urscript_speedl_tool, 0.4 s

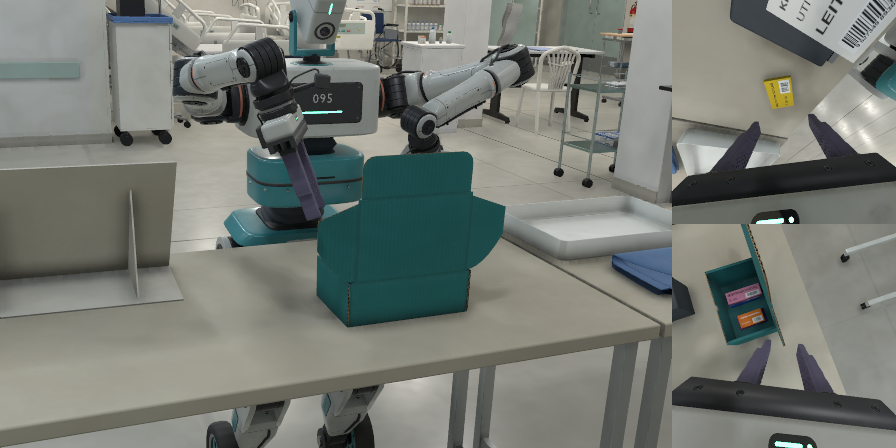R -25 374 1316, 36 93 0, -10 4 -99, 48. L 265 514 1842, 30 85 44, -82 0 57, 89. Base. Camera 607, 1 29 96, 100 -3 0

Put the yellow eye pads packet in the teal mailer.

speedl(in_tool([0.001, 0.000, 0.001, 0.00, 0.00, 0.00]), a=5) # right
rq_move(159) # right
speedl(in_tool([0.069, -0.003, 0.112, -0.02, 0.00, -0.02]), a=5) # left
rq_move(77) # left
set_base([0.000, 0.000, 0.000])
